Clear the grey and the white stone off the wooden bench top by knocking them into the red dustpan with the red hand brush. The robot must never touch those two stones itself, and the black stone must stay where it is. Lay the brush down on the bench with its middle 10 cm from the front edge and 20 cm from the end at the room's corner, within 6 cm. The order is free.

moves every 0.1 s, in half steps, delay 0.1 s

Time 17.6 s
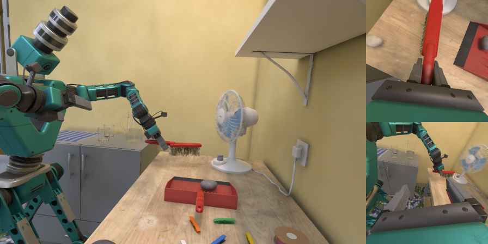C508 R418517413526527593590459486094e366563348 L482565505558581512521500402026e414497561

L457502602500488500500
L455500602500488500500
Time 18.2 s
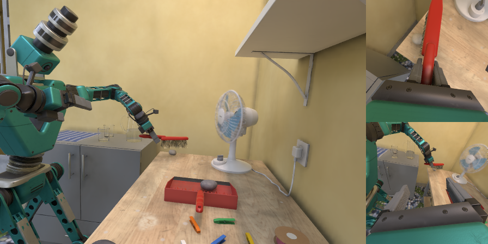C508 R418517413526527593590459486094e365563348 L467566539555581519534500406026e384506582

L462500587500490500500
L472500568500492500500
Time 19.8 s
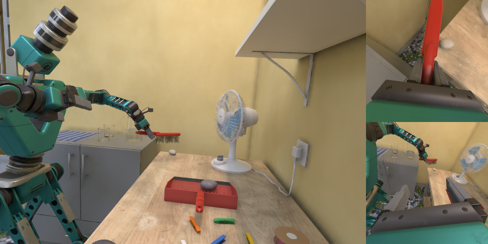C508 R418517413527527593590459486094e365563348 L459567558554581524540500408026e370512586

L510556469
L519544454
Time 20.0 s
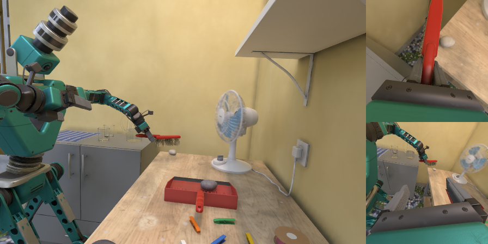C508 R418517413527527593590459486094e365563348 L460574556554581524540500408026e375511585

L525524441
L527508434
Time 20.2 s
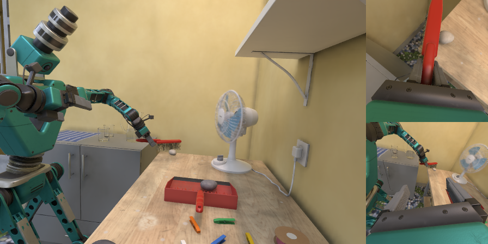C508 R418517413527527593590459486094e366563348 L462578550554581524540500408026e383509582

L528498428
L530496428
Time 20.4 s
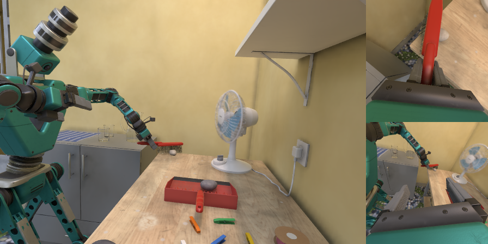C508 R418517413527527593590459486094e366563348 L466579542554581524541500409026e392507579

L532496430
L530498430
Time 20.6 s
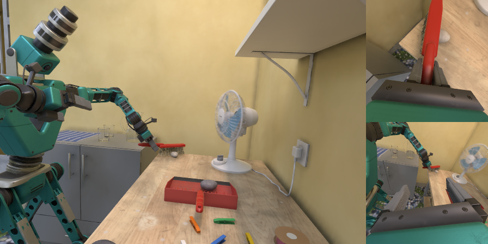C508 R418517413527527593590459486094e365563348 L469579534554581524541500409026e400506574

L530498428
L530498430
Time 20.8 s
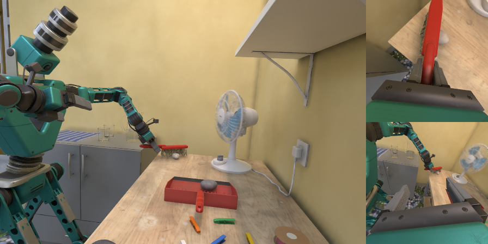C508 R418517413527527593590459486094e365563348 L472579526554581524541500409026e407506569

L530498430
L530496430
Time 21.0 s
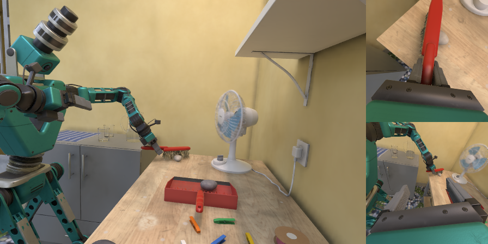C508 R418517413527527593590459486094e365563348 L476579519554581524540500409026e414506563

L530498430
L530498430
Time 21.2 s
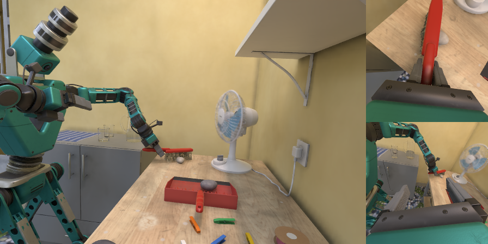C508 R418517413527527593590459486094e366563348 L479579511554581524540500409026e419506556

L530498430e541498437
L530498430e539498433
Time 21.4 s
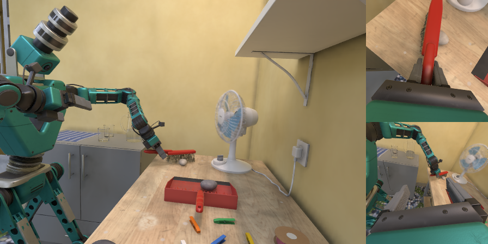C508 R418517413527527593590459486094e366564348 L483579503554581524541500409026e424506549

L530496430500502498500e533500436
L528498432500504498500
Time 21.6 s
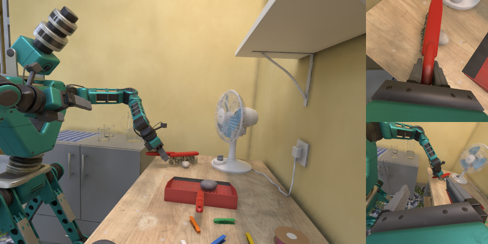C508 R418517413527527593590459486094e366563348 L486579495554581524540500409026e428507542

L526498445500514498500
L519498458500524498500
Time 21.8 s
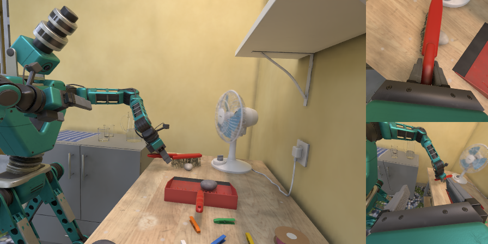C508 R418517413527527593590459486094e366563348 L490579488554581522538500408026e430507537

L516498466500526498500
L514498468502526498500
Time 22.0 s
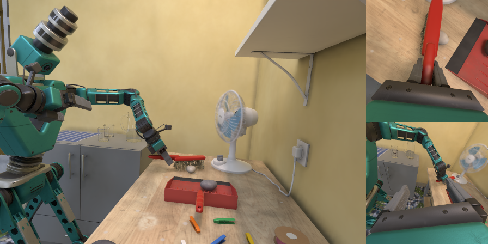C508 R418517413527527593590459486094e366563348 L492579484556581517529500404026e431507536

L512498468502526498500
L510498467500526498500
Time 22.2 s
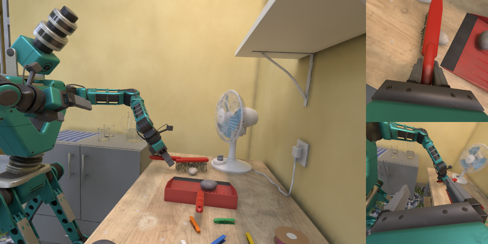C508 R418517413527527593590459486094e366563348 L493579480558581511519500402026e431508535

L508496467500526498500
L506496465500526498500
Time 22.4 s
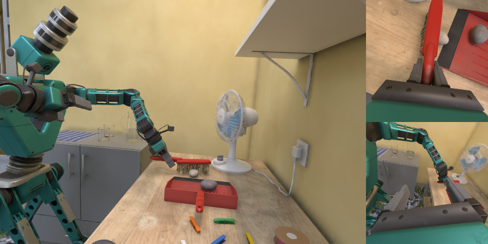C508 R418517413527527593590459486094e366563348 L494579477559581505509500400026e431508535

L503498457500526498500
L500498448500524498500
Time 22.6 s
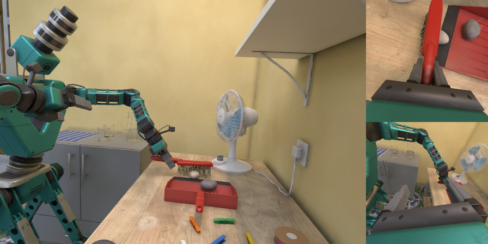C508 R418517413527527593590459486094e366563348 L495579473559581500499500400026e431508534

L497498438500516498500e512500460
L494498432e512500450
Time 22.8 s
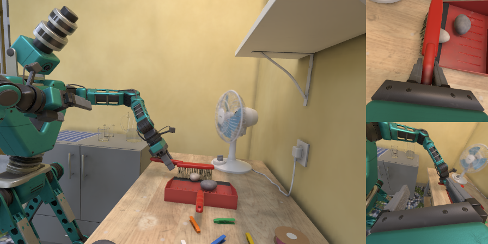C508 R418517413527527593590459486094e366563348 L495579466559581495490500400026e433508530

L493498440e510502450
L493498455
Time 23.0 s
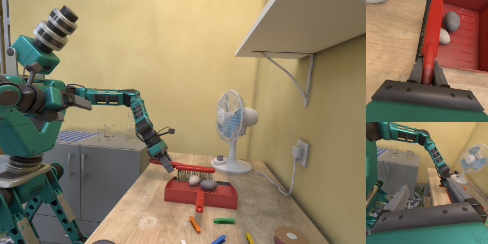C508 R418517413527527593590459486094e366563348 L494579459559581494489500401026e434508524

L497498478
L499498492498502500500
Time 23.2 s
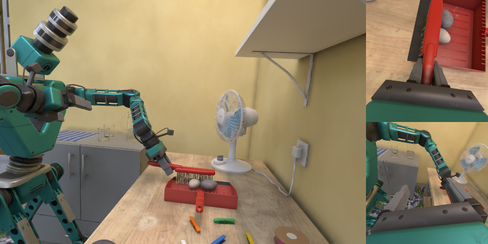C508 R418517413527527593590459486094e366564348 L494579455559581494489501401026e434509521

L500498500
hold
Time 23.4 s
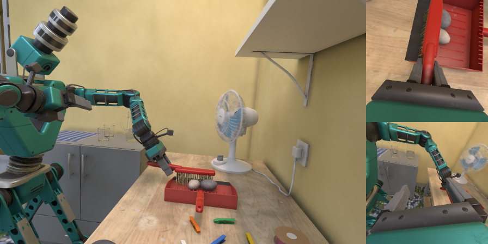C508 R418517413527527593590459486094e366564348 L494579454558581494489500401026e434509522

L500494500
L501470510
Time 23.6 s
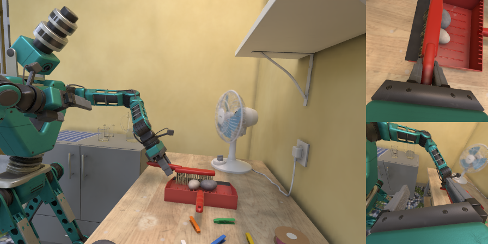C508 R418517413527527593590459486094e366564348 L494579454558581494489500401026e434508522

L503446522500498498500
L499438544500490498500
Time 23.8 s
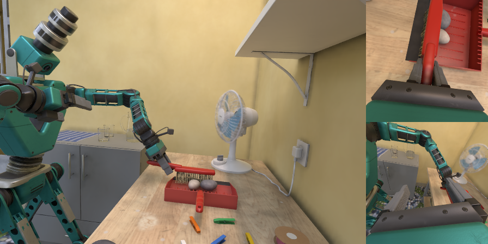C508 R418517413527527593590459486094e366564348 L494574456558581493489500401026e434505525

L493448561500480498500
L488472570500470498500
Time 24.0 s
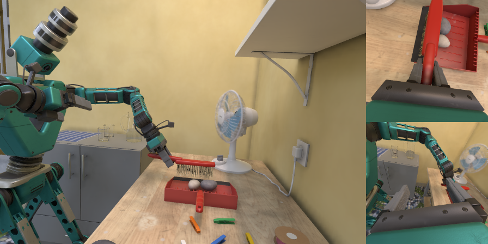C508 R418517413527527593590459486094e366564348 L493568462559581496494500400026e432502530

L486496572500466500500e491486527
L484508572500464500500
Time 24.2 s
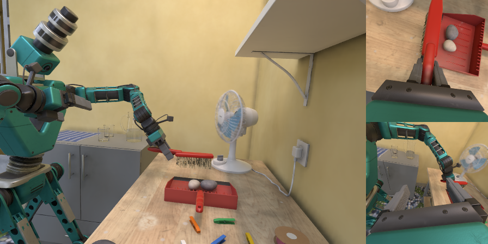C508 R418517413527527593590459486094e366564348 L492566469559581504507500400026e431501533

L482508573500464498500
L482508575502464498500
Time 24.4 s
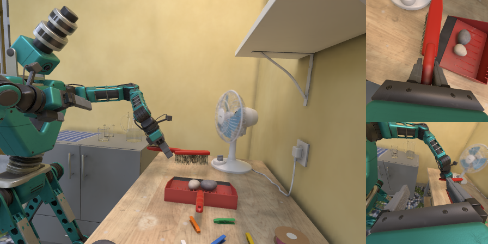C508 R418517413527527593590459486094e366563348 L490567478558581512521499402026e430501537

L482508573502464500500
L480508571500464500500
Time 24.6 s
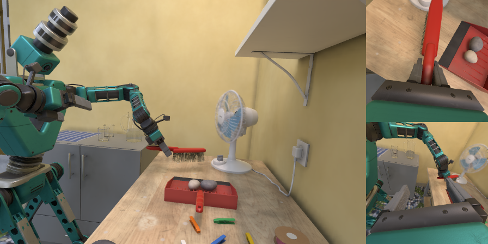C508 R418517413527527593590459486094e366563348 L488568486556581520534500406026e429501540

L482508571500464500500
L482506573500464500500
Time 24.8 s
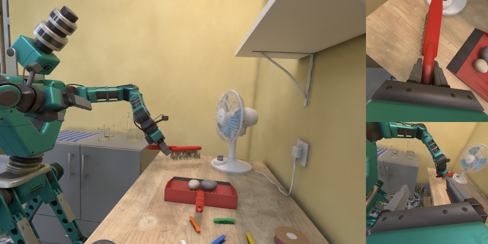C508 R418517413527527593590459486094e366563348 L486569494552581527547499412026e427502543

L482510569502464498500e489502523
L484526554502472498500e495508511
